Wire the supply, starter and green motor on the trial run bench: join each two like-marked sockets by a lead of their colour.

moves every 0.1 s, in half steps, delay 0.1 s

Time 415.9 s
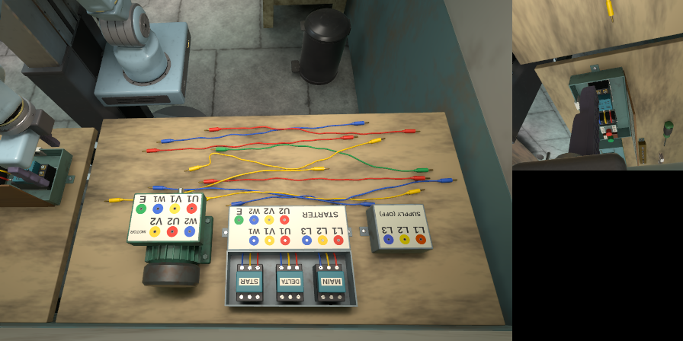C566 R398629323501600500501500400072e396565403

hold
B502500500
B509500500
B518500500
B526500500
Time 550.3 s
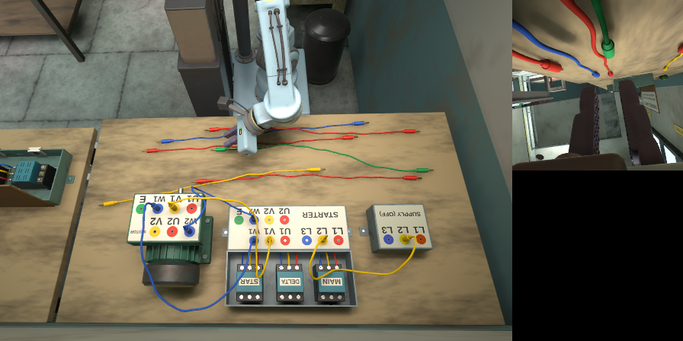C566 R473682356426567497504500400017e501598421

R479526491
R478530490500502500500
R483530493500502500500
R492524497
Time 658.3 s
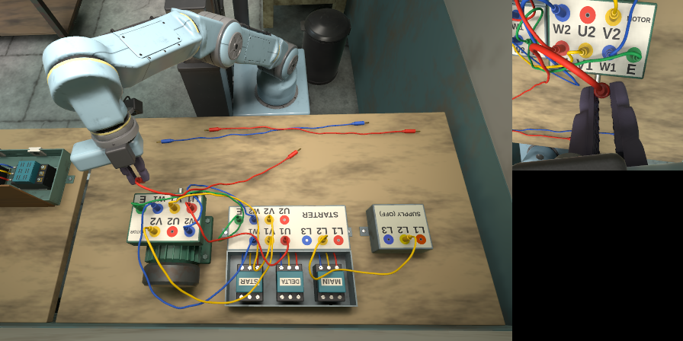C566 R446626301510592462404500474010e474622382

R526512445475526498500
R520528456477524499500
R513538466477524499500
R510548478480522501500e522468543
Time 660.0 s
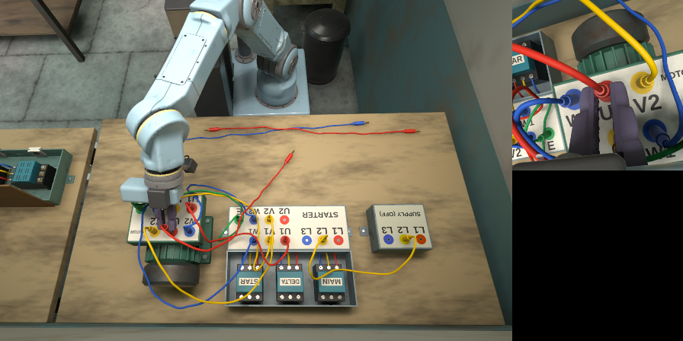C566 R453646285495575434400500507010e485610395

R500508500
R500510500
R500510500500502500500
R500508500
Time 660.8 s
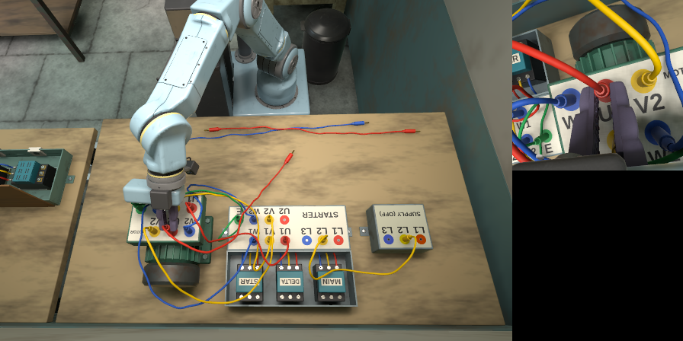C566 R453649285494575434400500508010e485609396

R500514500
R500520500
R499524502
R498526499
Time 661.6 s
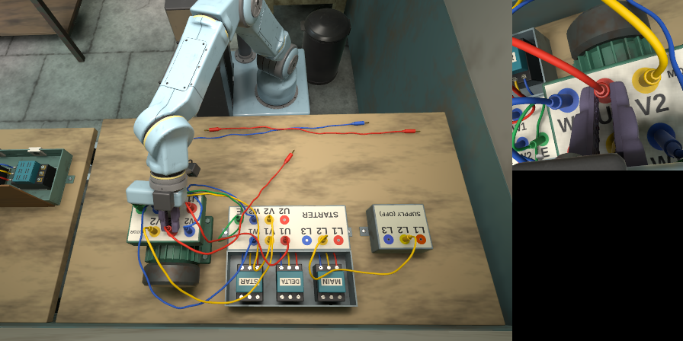C566 R453651285494573432400500508010e485609396

R498510499
R498504499
R500498500
hold
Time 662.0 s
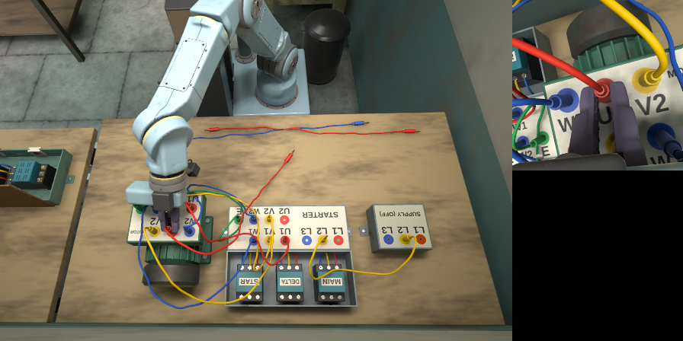C566 R453651285495574434400500508010e485609396

hold
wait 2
R500498500500500500510
R500498500500500500507
hold
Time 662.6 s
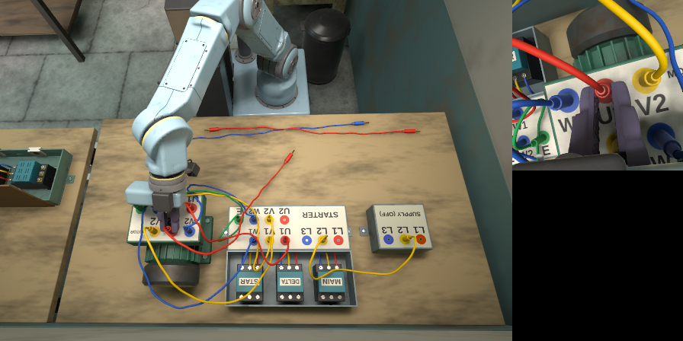C566 R454651285495575434400500508016e485609395

hold
R499500502
R501496503
R501490506
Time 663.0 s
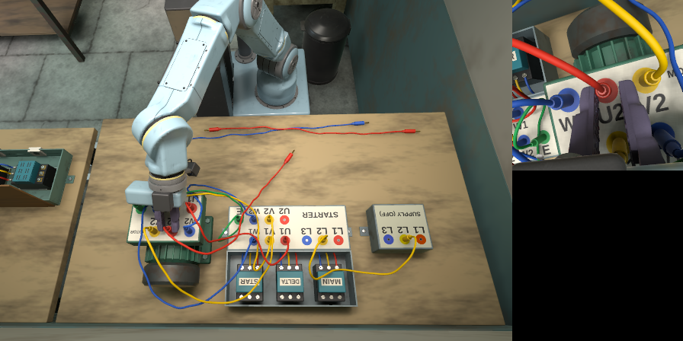C566 R454651285495575434400500508017e485609395

R504482512
R506472523
R509462537504500501500
R518458550510504499500
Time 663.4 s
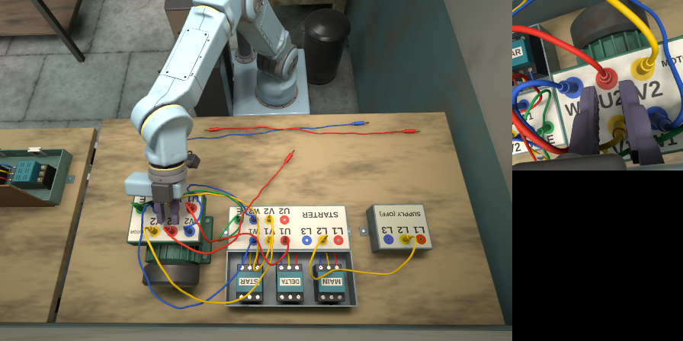C566 R454646289495575434400500508017e487608398

R528464556518506498500
R538476559526508498500
R546490557531512496500
R556502553535512494500
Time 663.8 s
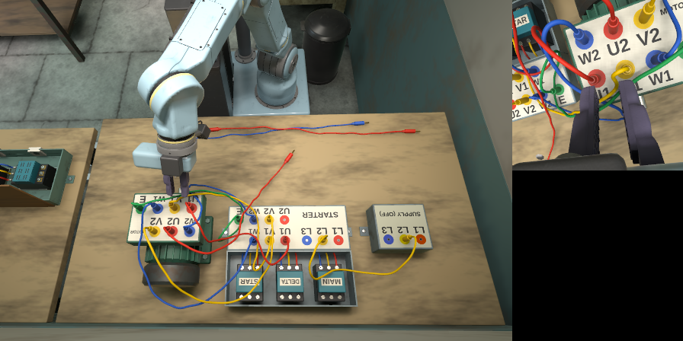C566 R461639302492584447401500514017e493604405

R560512551536512493500
R563518546536512493500
R561522542536512493500
R561528538534512491500
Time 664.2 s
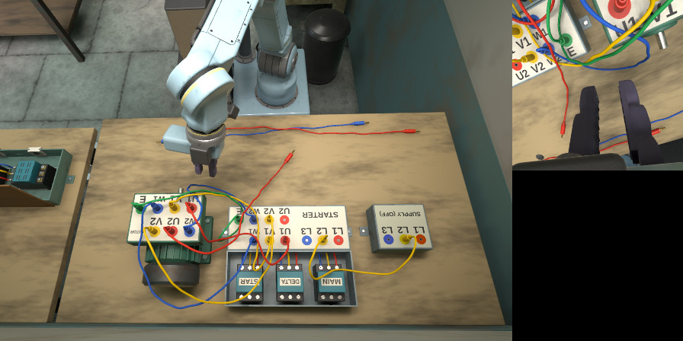C566 R474642313493595471403500523017e498602406

R564530537535512490500
R564532537535512490500e505504484
R562536536534512489500
R558540536532512488500
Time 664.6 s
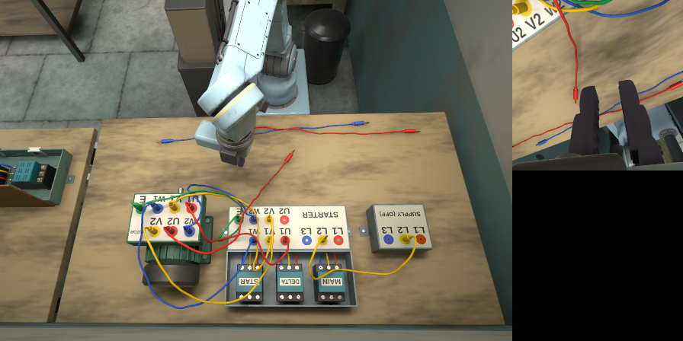C566 R488648321498600496405500532017e501603404

R559542534535512487500
R556544532533512486500
R554548531533512486500
R551552531533512483500
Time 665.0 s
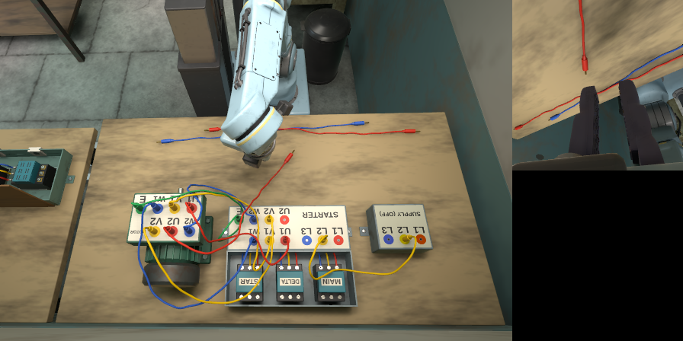C566 R500657329509597521409500541017e503604400

R548554529533512483500
R542556527530512484500
R537558524530512484500
R530554520531512482500
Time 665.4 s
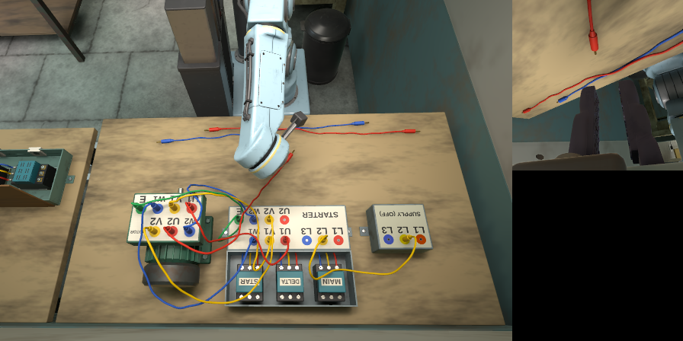C566 R510669335523588542413500549017e503606394

R525550516529512481500
R518542512525510483500e480524465
R513532509523508484500
R508524505518508488500
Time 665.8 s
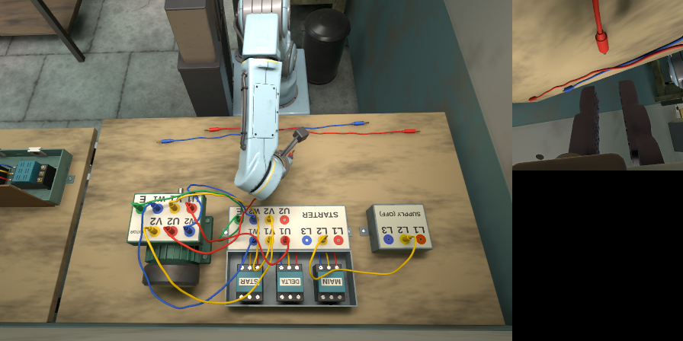C566 R515679339538573557417500556017e500611386

R505516503510506492500
R503508502505502496500
hold
R500500500
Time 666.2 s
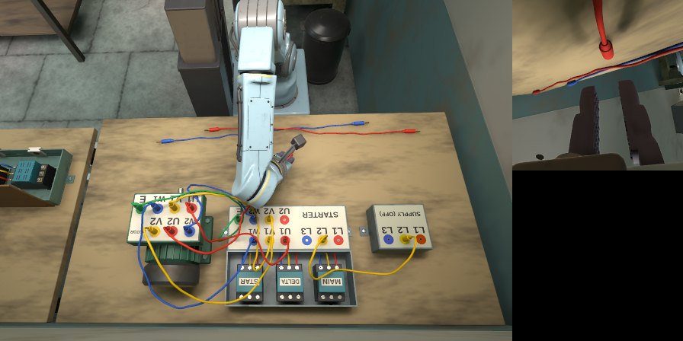C566 R517682339544567561419500559017e498614383

hold
hold
R501508506500500500503
R504518512
R507526519
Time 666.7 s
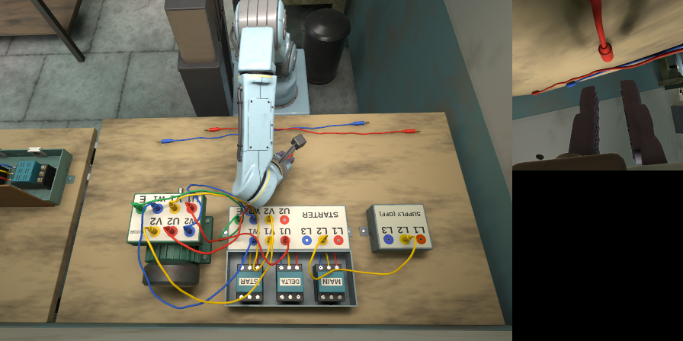C566 R517684340544567561419500559020e498614383

R506532520500498500500
R504530512
R504524505
R501516503
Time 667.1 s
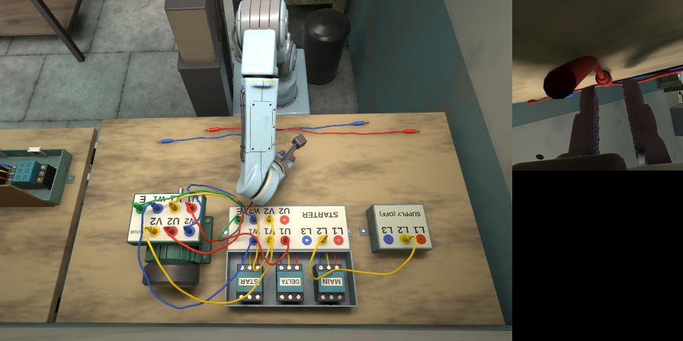C566 R518690343543566561418500558020e499614383

R500510500
hold
R500502500
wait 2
R500502500499500502480
hold
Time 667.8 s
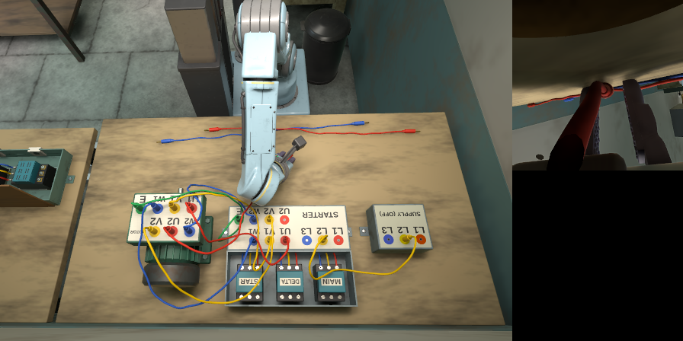C566 R518692344543566561418500558020e499614382

hold
hold
hold
hold
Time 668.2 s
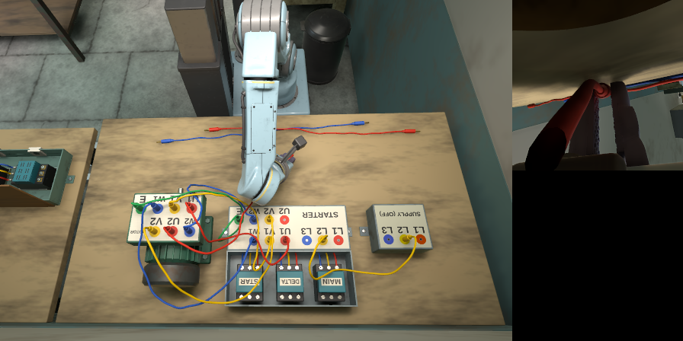C566 R518692344543567561418500558011e500614382

hold
hold
R501496498497500501500
R501486496492498504500
R502466494486496510500
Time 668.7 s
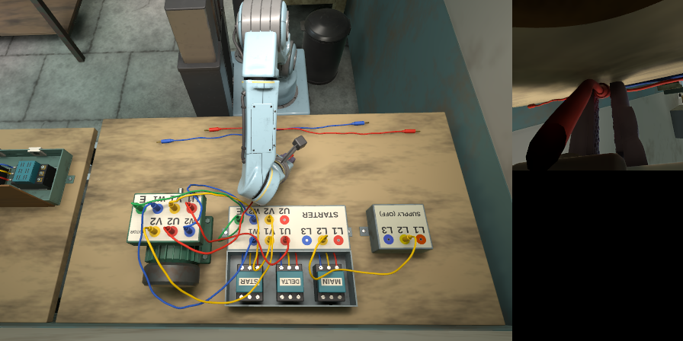C566 R518691344543568560418500558010e500614382

R505448489481496514500
R507432483475496517500
R507424478471494519500
R508420474470494521500
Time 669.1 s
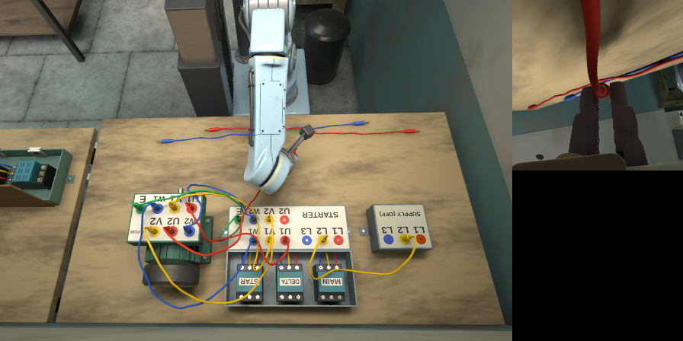C566 R519681341534579551417500555010e504609390

R508420469470494521500
R509420465469492518500
R509422461469492518500
R509428453469494518500
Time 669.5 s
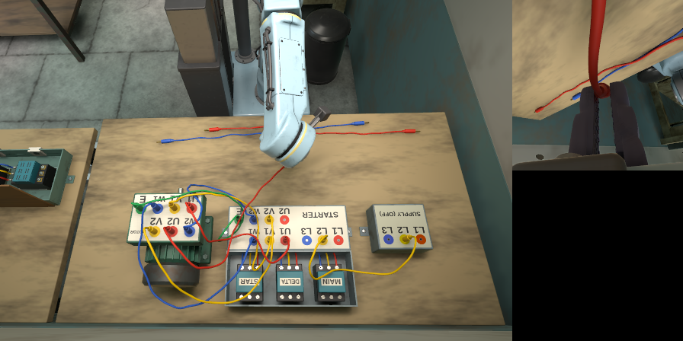C566 R521663335518593532414500551010e508604399

R510430449466494519500
R507434442466494519500
R506440437467494517500
R502452432468494515500e504510479
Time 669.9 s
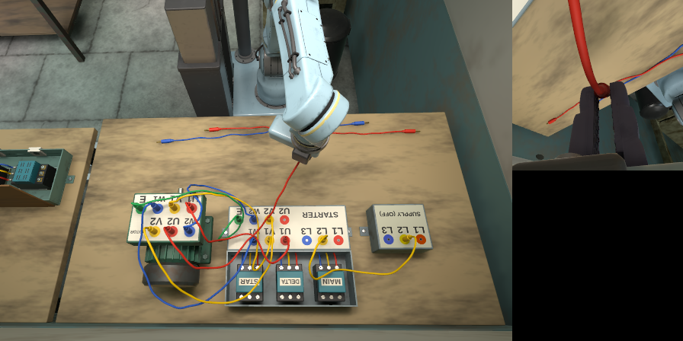C566 R523647323504600508412499547010e512604400

R495462427466494516500
R485482425466494516500
R478502428466494516500
R468530436466494516500
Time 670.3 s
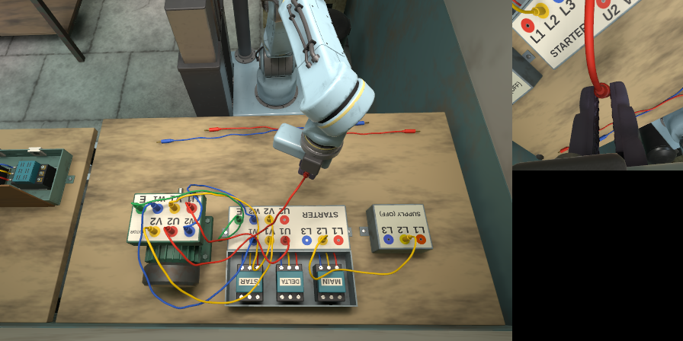C566 R521639308492598483410500543010e513606395

R465552448466494516500
R469564467467494514500e486486532
R477570485468494512500e487482537
R485572497468494512500
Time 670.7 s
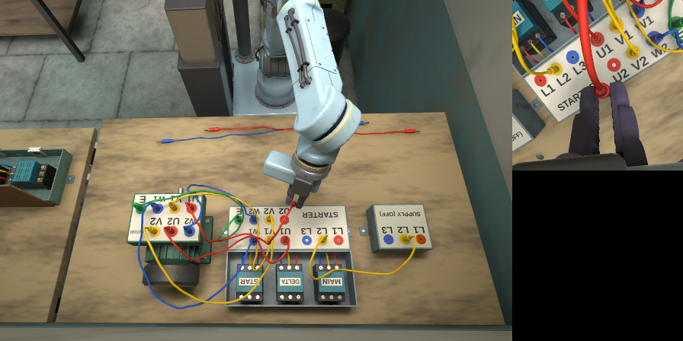C566 R515649296483590459408500539010e512605398

R492574504471494512500
R496566509477494509500
R499554509484496506500
R498542506491498503500
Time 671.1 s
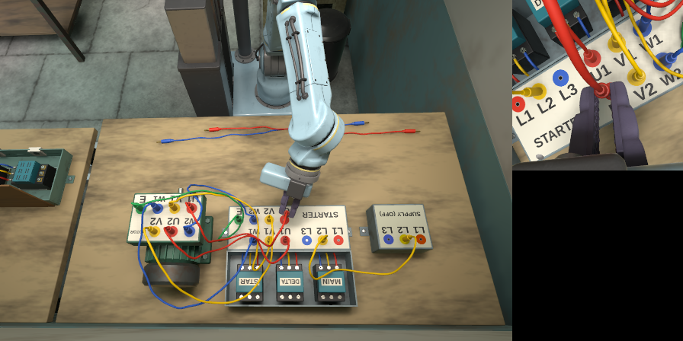C566 R512663296478577440406500534010e512602404

R499530504
R501518503498500499500
R502510501
R500504500500500500500
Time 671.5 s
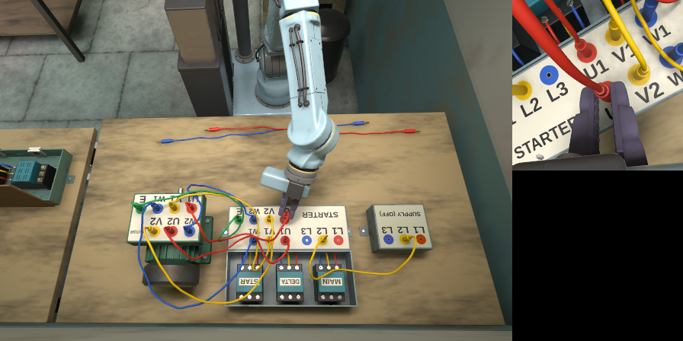C566 R512670297477574436406500534010e514602404

hold
hold
R497502501
hold
R497506501
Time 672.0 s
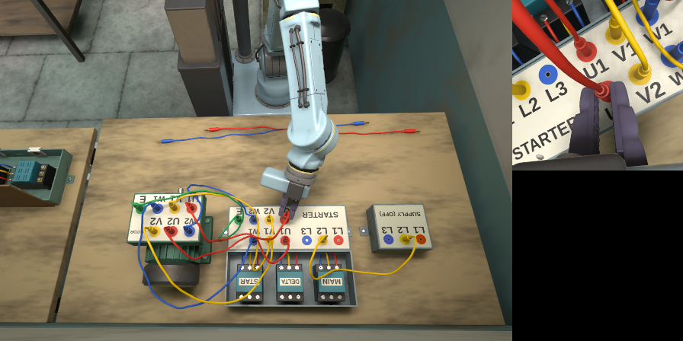C566 R512671297477574436406500534010e514602404

R497508501
R498510499
R500510500
R500510500
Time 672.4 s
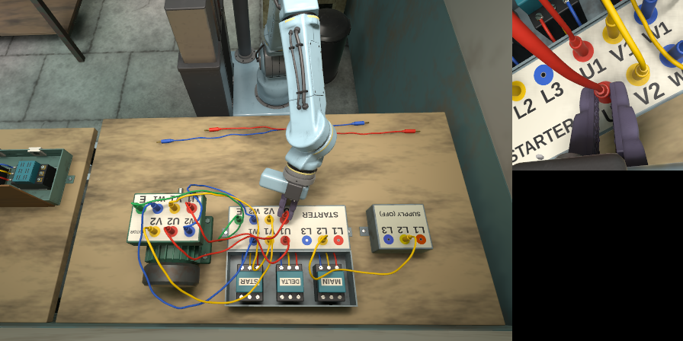C566 R512672297477573436406500533010e514602404

R498510499
hold
hold
hold
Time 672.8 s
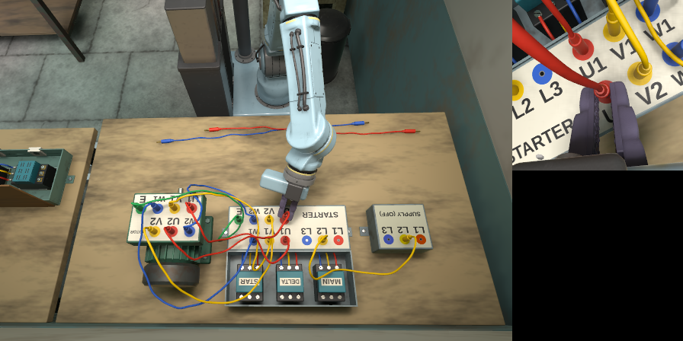C566 R512673297477573436406500533010e514602404

R498510499
R498516499
R498522499
R499524502
R497528501
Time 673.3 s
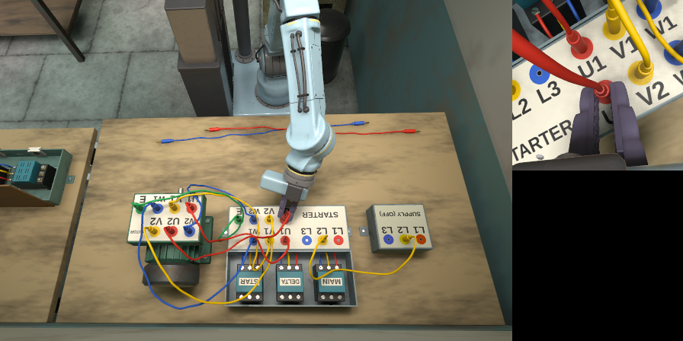C566 R512674297477573435406500533010e515602403

R498528499
hold
hold
R498516499
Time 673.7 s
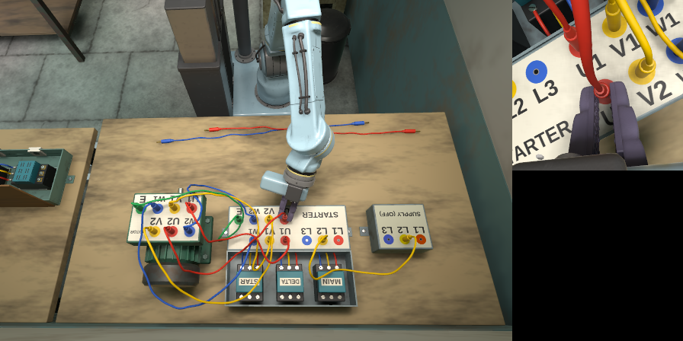C566 R512676297477572435406500533010e515603403

R498510499
R498504499
R498498499
hold
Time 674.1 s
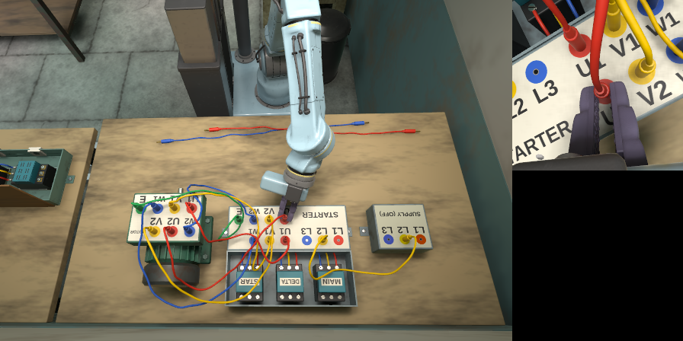C566 R512676297477573435406500533010e515603403

hold
R497498501499500502510
R497498501499500502507
hold
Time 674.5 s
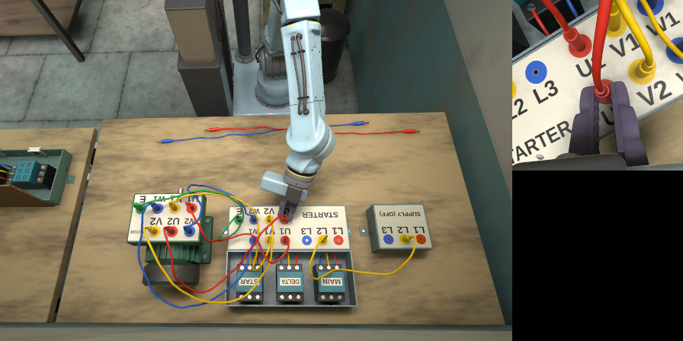C566 R512676297477573436406500533014e515603403

hold
hold
R500496500
R501494503
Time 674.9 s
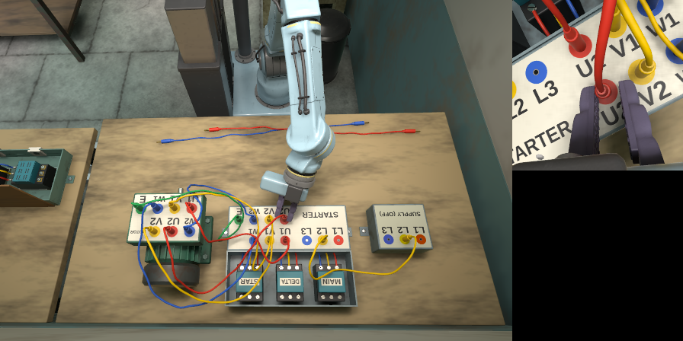C566 R512676297477573436406500533017e515603403

R505486511
R511476517
R516464527503502499500
R522458539507506497500
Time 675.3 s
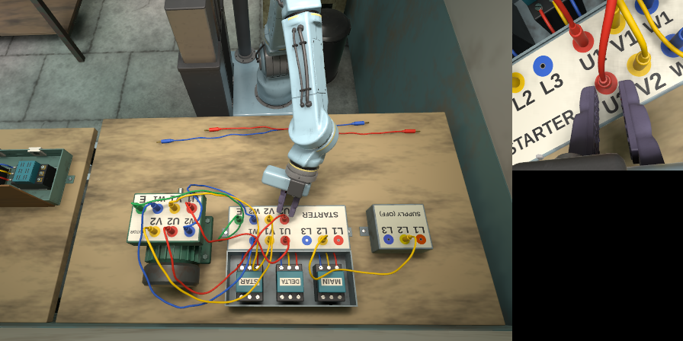C566 R513672300477573436406500534017e515602405

R531460547512510493500
R542466549517514492500
R546474550523518491500
R554482550528522487500
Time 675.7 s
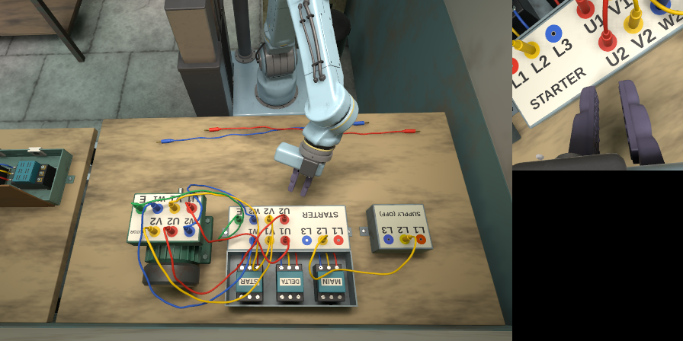C566 R521663310475580446409500542017e515599413

R556490546527524484500
R558496543527524484500
R561500542525522483500
R565504540525522480500e506506480
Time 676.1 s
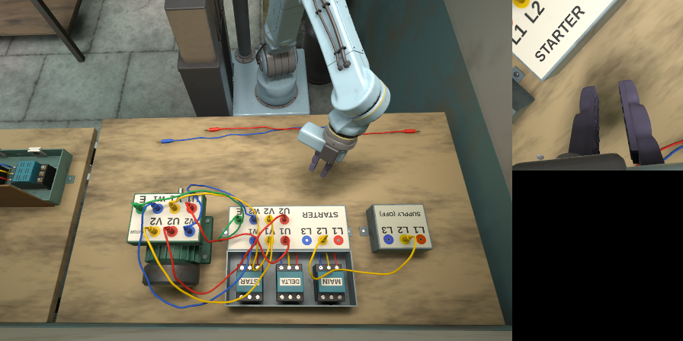C566 R533661320477592468418500557017e518599413

R563504539525524480500
R560506537523524479500
R563508539521522478500
R561510538521524478500
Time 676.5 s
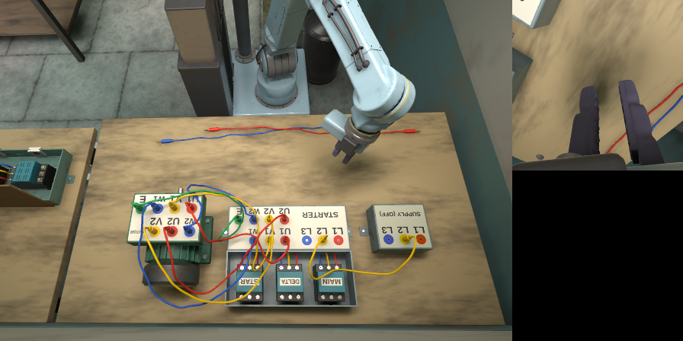C566 R547662329488598487429500571017e519600410

R562512536520524477500
R563512535518522476500
R562512536519522474500
R562514536518522473500
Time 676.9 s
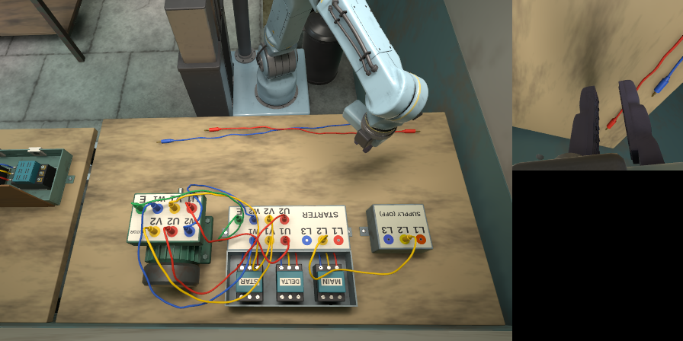C566 R561664338505600503443500582017e521601408

R562514536515522474500
R562516536513524473500
R561518535513524473500
R559520534511522472500
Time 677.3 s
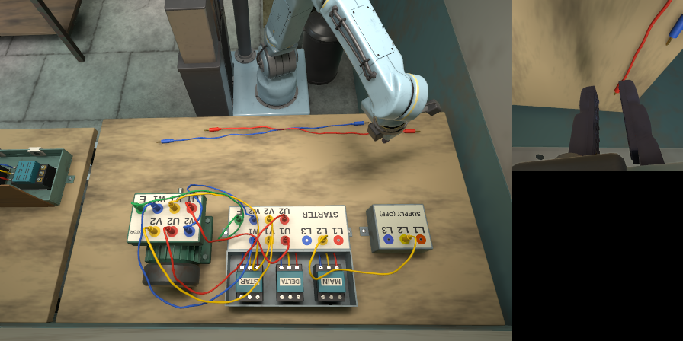C566 R575667346526596512458500591017e522601409

R557524533510522471500
R556526535508522469500
R553530532507522471500
R548532532507522471500
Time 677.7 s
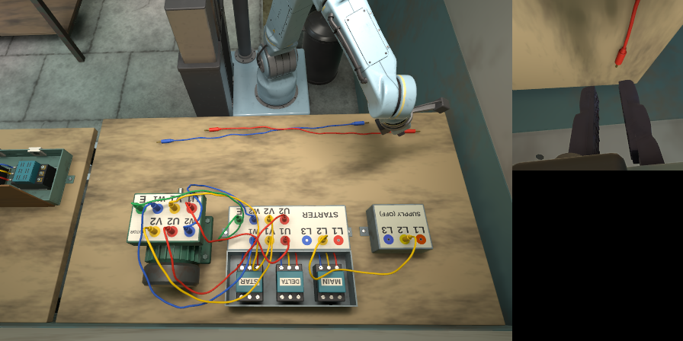C566 R587673353548587513474500597017e522600411

R542530527505522470500
R535530523504522469500
R525526516501520472500
R518522512500516478500e491500496
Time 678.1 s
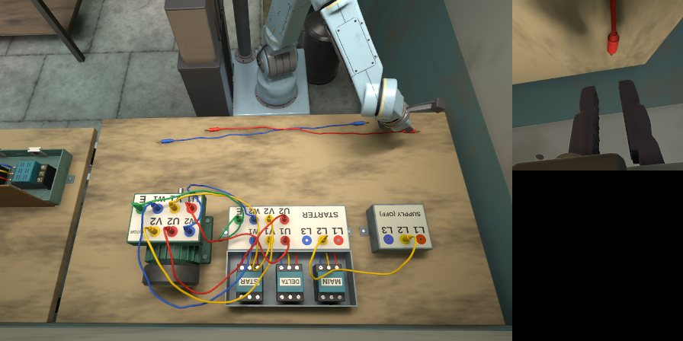C566 R596679359567574506491499600017e522600413

R512516508500510486500
R505510503500506493500
hold
hold
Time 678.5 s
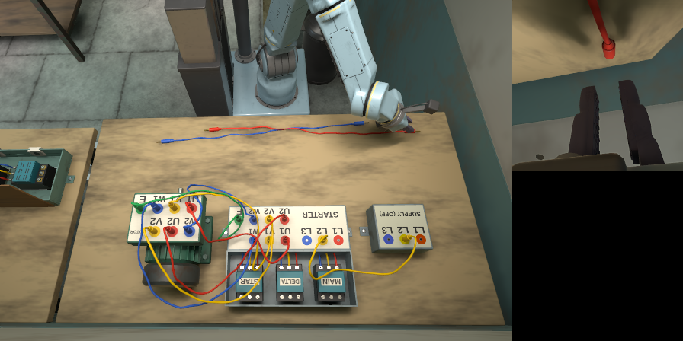C566 R598682361574567501498500600017e521600412

hold
R505510503500502500497
R511518505500504500500
R517528507500504500500
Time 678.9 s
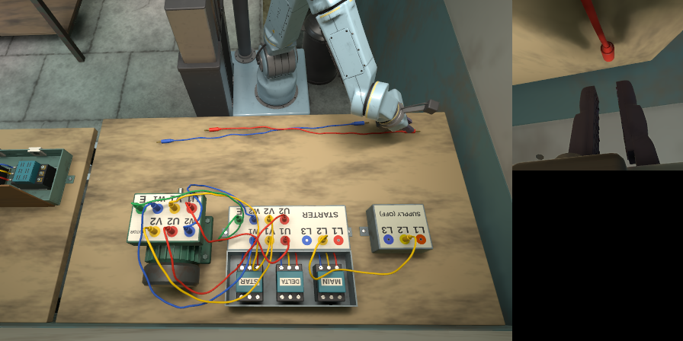C566 R599684361574567500499500600014e521600412

R519532508500504500500
R513530506
R505524503
R502516501
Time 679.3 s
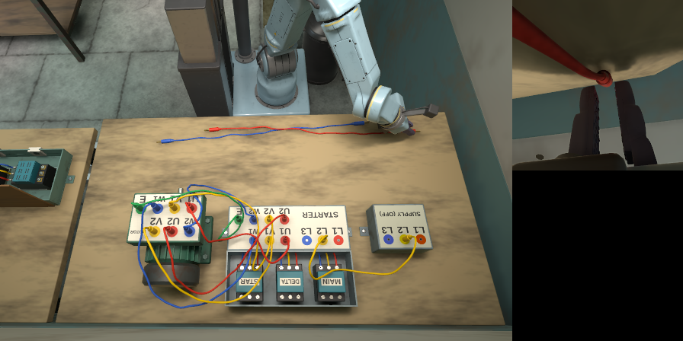C566 R602690362574567499502500600014e523601408

R500510500
R500506500
hold
hold
R500504500500500500486
